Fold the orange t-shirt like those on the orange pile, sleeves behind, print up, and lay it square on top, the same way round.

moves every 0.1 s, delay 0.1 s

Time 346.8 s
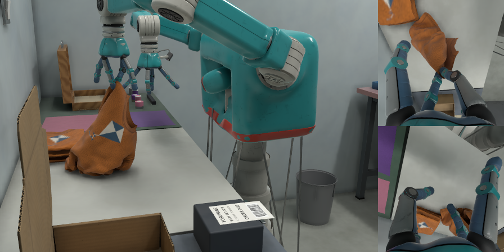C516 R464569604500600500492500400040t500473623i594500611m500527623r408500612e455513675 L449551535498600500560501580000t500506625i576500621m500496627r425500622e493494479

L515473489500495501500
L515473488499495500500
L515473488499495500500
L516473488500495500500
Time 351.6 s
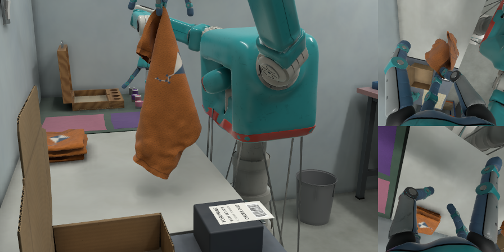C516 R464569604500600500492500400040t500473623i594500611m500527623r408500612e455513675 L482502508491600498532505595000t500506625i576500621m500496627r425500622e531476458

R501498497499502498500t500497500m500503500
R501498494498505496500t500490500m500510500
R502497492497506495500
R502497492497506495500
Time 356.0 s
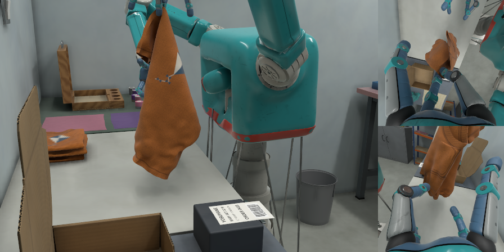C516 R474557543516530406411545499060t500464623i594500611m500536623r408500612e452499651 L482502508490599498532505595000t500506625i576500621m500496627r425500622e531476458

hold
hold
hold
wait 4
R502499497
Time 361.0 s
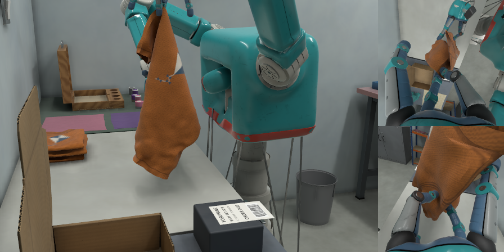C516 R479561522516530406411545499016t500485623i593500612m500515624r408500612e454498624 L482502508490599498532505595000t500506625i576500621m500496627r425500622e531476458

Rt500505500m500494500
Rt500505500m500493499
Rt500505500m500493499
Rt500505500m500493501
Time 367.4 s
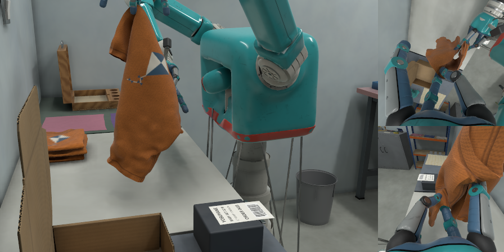C516 R484551512517533407420560507000t500494625i581500620m500502626r425500622e459491618 L467501497489599497519505598000t500506625i576500621m500496627r425500622e526478458

R507483485503502492500e514487489 L481499484501494501500
R507482485503503493500e514488490 L482499484500494501500
R507482485503503493500e513490490 L482498484500494501500
R507481484503502492500e511491491 L481500484500494501500
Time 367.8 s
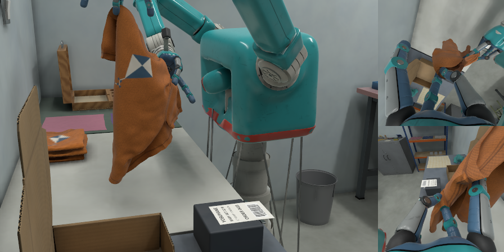C516 R487544505517535408428568513000t500494625i581500620m500502626r425500622e465487613 L458501489488599497510504599000t500506625i576500621m500496627r425500622e522480460

R507481484503502492500e510493491 L482502483500494501500
R506481484503503492500e509494492 L483505484500494501500
R505481484503502493500e507497492 L484507485500494501500
R505481485503502493500 L485510485501495501500
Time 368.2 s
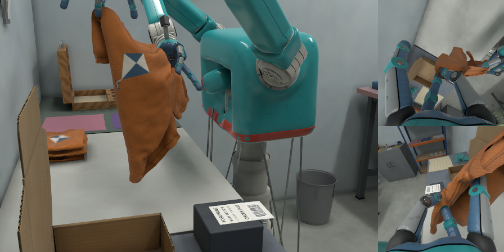C516 R489536498518537409438576519000t500494625i581500620m500503626r425500622e469483609 L450503482487599497501503600000t500506625i576500621m500496627r425500622e518481461

R503481485502503493500 L485511485501495501500
R503482485502502493500 L486513486500495501500
R503482486503502494500 L487513488500495502500
R502482487502502494500 L489513488500495501500
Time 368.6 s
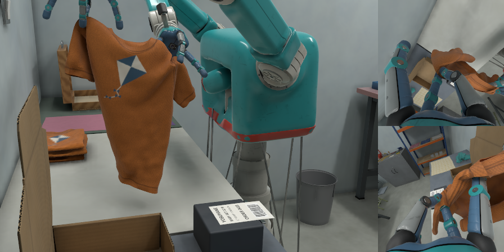C516 R491529491520539410447582523000t500494625i581500620m500503627r425500622e471484606 L443508476486599497493502600000t500506625i576500621m500496627r425500622e514484461

R503483487502502494500 L490512488500495501500
R502485488502502495500 L491512490500496501500
R502486490502501496500 L492512491501497501500
R502488491502501496500 L493510492501497500500
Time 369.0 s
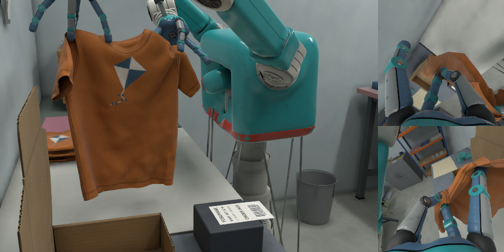C516 R491522485521540411455585528000t500495625i581500620m500503627r425500622e473484603 L437514471485599496486502599000t500506625i576500621m500496627r425500622e512487460

R501489492501501496500 L494508493500497500500e497502501
R501492496e499504497 L497504497e500499501
Re499503499
hold
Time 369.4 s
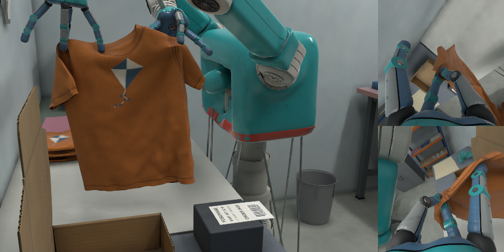C516 R491518482522541411460587530000t500495625i581500620m500503627r425500622e473485600 L435519468486599496483501598000t500506625i576500621m500496627r425500622e511489460

hold
hold
hold
hold
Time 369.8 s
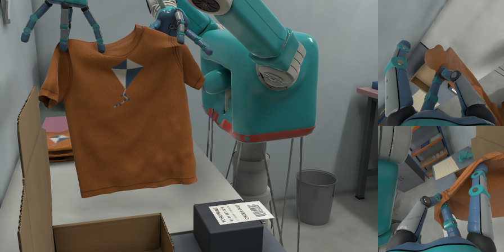C516 R492518482522541411460587530000t500495625i581500620m500503627r425500622e473486600 L435518468485599496483501598000t500506625i576500621m500496627r425500622e511489460

hold
hold
hold
hold
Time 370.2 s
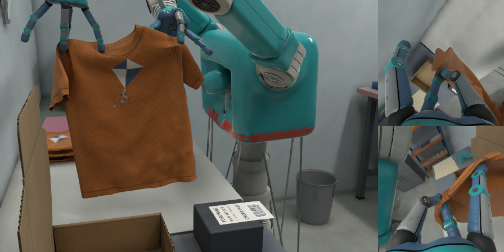C516 R492518482522541411460587530000t500495625i581500620m500503627r425500622e473486600 L435518468485599496483501598000t500506625i576500621m500496627r425500622e511489460

hold
hold
hold
hold
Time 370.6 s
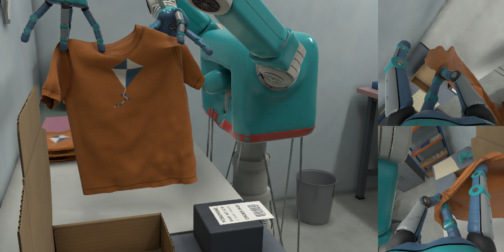C516 R492518482522541411460587530000t500495625i581500620m500503627r425500622e473486600 L435518468485599496483501598000t500506625i576500621m500496627r425500622e511489460

hold
hold
hold
hold
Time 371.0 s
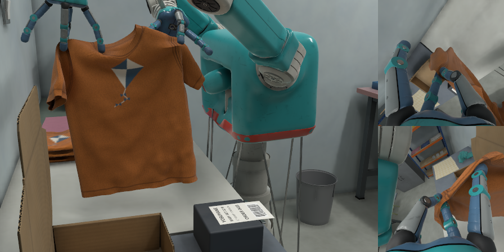C516 R492518482522541411460587530000t500495625i581500620m500503627r425500622e473486600 L435518468485599496483501598000t500506625i576500621m500496627r425500622e511489460

hold
hold
hold
hold
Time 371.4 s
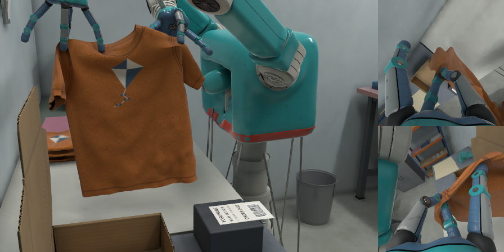C516 R492518482522541411460587530000t500495625i581500620m500503627r425500622e473486600 L435518468485599496483501598000t500506625i576500621m500496627r425500622e511489460

hold
hold
hold
hold
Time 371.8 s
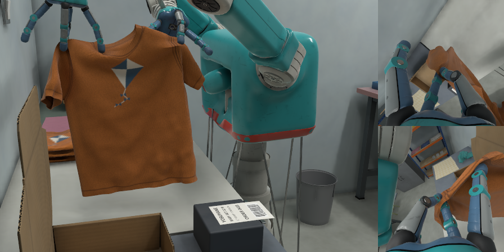C516 R492518482522541411460587530000t500495625i582500620m500503627r425500622e473486600 L435518468485599496483501598000t500506625i576500621m500496627r425500622e511489460

hold
hold
hold
hold
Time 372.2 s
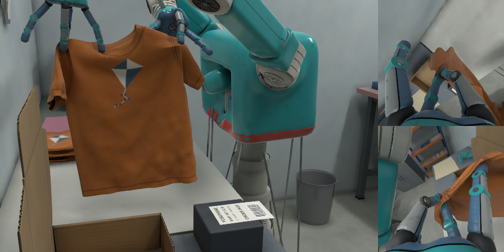C516 R492518482522541411460587530000t500495625i582500620m500503627r425500622e473486600 L435518468485599496483501598000t500506625i576500621m500496627r425500622e511489460

hold
hold
hold
hold
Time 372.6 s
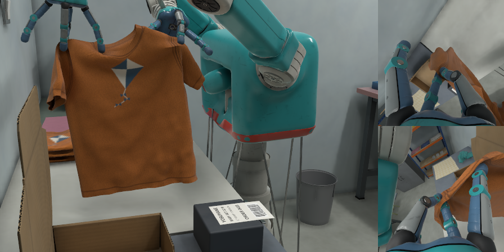C516 R492518482522541411460587530000t500495625i582500620m500503627r425500622e473486600 L435518468485599496483501598000t500506625i576500621m500496627r425500622e511489460

hold
hold
hold
R500504500499500499500 L502502494
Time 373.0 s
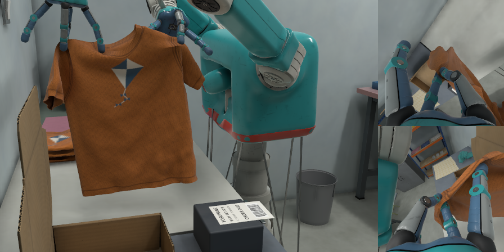C516 R492518482522541411460587530000t500495625i582500619m500503627r425500622e473486600 L435518468485599496483501598000t500506625i576500621m500496627r425500622e511489460

R500510499498499498500 L504507487
R499514498497498498500 L504509484
R498514498496498498500 L504510484
R498514499496498497500 L504511485
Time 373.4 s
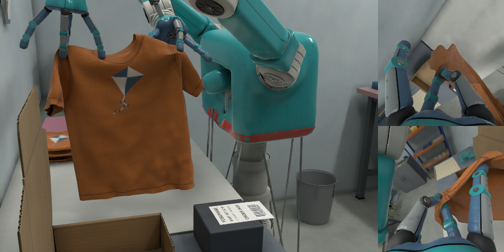C516 R491523481525537410461589526000t500495625i582500619m500503627r425500622e470490600 L436522462485599496483501598000t500506625i576500621m500496627r425500622e512490458

R499515499496497497500 L503511486
R500516499495497497500 L503513488
R500518500496497497500 L502514491
R500518501 L502515495
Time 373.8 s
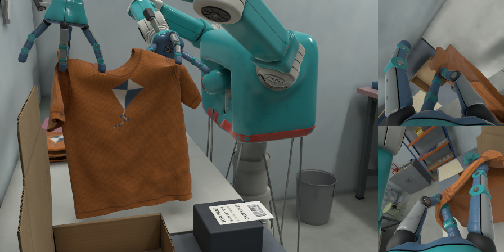C516 R490531481530530409465592519000t500495625i582500619m500503627r425500622e463501599 L437528457485599496483501598000t500506625i576500621m500496627r425500622e514493454

R501518502500499500500 L501516500499500500500
R500519505503499502500 L500518505
R498520509505500502500 L498519511499500499500
R497520514506501503500 L496521517498500499500
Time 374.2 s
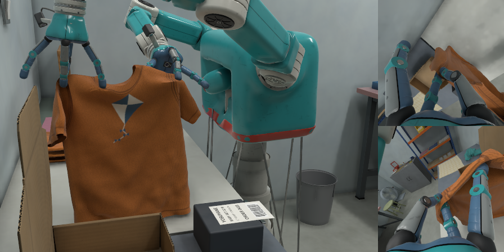C516 R490539482531531410464591519000t500495625i582500619m500503627r425500622e460509599 L436535457485599496483502598000t500506625i576500621m500496627r425500622e515496451

R497521518507501503500 L495522522498500499500
R495521522507500503500 L494523526e490502506
R494521525507500503500 L493524530499500499500
R493522528507501503500 L492525534498500499500
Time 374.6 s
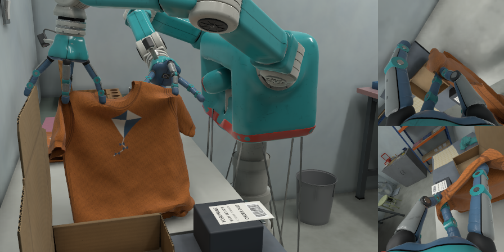C516 R487550491529542414460587529000t500495625i583500619m500503627r425500622e459505603 L434547467487599493483505598000t500506625i576500621m500496627r425500622e512498453

R494522530507501504500 L492526537498500499500
R494522532508500504500 L491526538
R493522533508500503500 L491527538498500499500
R493522532508500503500 L491527538
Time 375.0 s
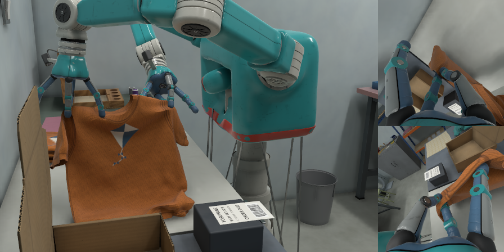C516 R484560504526552419456581539000t500495625i583500619m500503627r425500622e459499609 L430559483489599491483507598000t500506625i576500621m500496627r425500622e503500458

R493522530507501504500 L491526537498500500500
R494523528507501504500 L492526533499500500500
R495522526508500503500 L493525530500500499500m500546457
R496523525508500503500 L493526528
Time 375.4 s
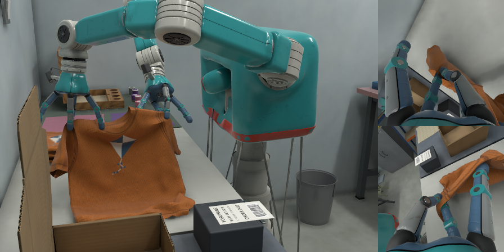C516 R481571517522562425453574547000t500495625i583500619m500503626r425500622e459495614 L426571498490599488483510598000t500506625i576500621m500496627r425500622e494505468

R496522522506500503500 L494524526501500499500e485512519
R498513513504500502500 L497514516
hold
hold
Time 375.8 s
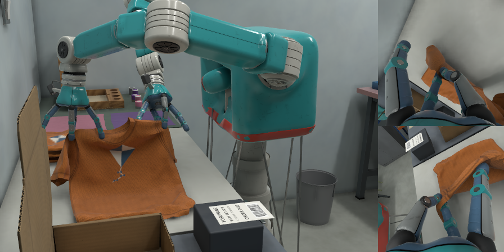C516 R479579525520568430451569553000t500495625i583500619m500502626r425500622e459494615 L424580507492599489483509598000t500506625i576500621m500496627r425500622e488510475

hold
hold
hold
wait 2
R501499501
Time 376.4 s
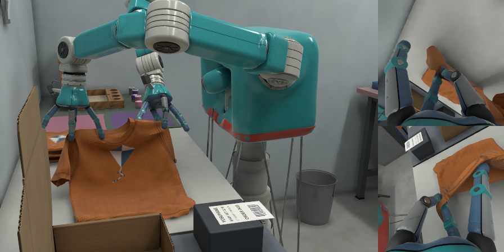C516 R479579525520568430451569553000t500495625i583500619m500502626r425500622e459494614 L424580507492599489483509598000t500506625i576500621m500496627r425500622e488510475

hold
hold
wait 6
R499509510502500501500 L498511512
R497520520505500502500 L495523523501500499500
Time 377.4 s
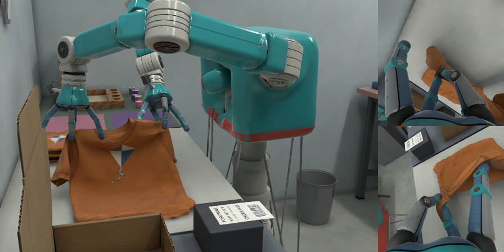C516 R479580525520569430451569553000t500495625i583500619m500502626r425500622e459494614 L423580507492599489483509598000t500506625i576500621m500496627r425500622e488510475

R495524524506500502500 L494527527
R496523523506500503500 L494525525501499499500
R497522522507501503500 L495524524
R497521521507501503500 L496523524501500500500
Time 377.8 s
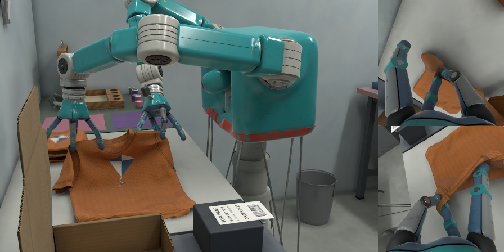C516 R477591535517575437448562559000t500495625i583500619m500502626r425500622e459494614 L421593519494599491482508598000t500506625i576500621m500496627r425500622e482518483

R496519520506500502500 L495520523502500500500
R496517520506500502500 L495519522502500499500
R497515519506500502500 L495516522
R498513518505500503500 L496513520501500500500
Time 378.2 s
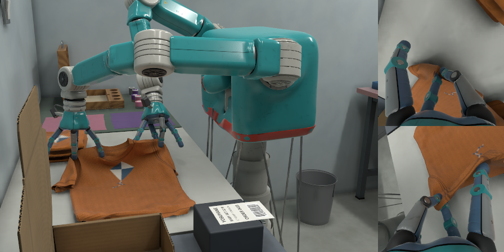C516 R475600544515581444447555565000t500495625i583500619m500502626r425500622e460494612 L418602529495600493483506598000t500506625i576500621m500496627r425500622e479526493

R497511517505500503500 L496511519501500500500
R497509516505500502500 L496510518501500499500
R497507515505501501500 L496508517501500500500
R497506514504500501500 L496506515502500500500
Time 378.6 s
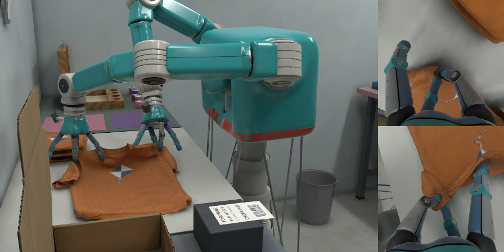C516 R473605552512586450446548569000t500495625i583500619m500502626r425500622e461494609 L416608537496600494483505598000t500506625i576500621m500496627r425500622e477533502

R498505513504500501500 L496504513502500500500
R498504512503500501500 L497504513502500500500
R498503511503500501500 L497503512
R498502511503500501500 L497502511501500500500
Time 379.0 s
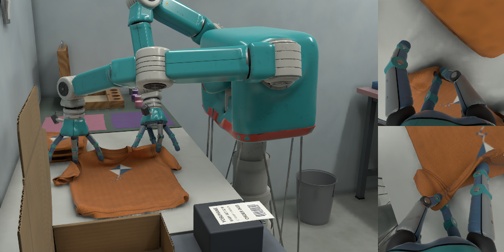C516 R472607557511588454445544571000t500495625i583500619m500502626r425500622e461494609 L415610542497600497483502598000t500506625i576500621m500496627r425500622e477537509

R498501510503500501500 L498502510502500500500
R498501508502500501500 L499501509
hold
R501499502501500500500 L500499501
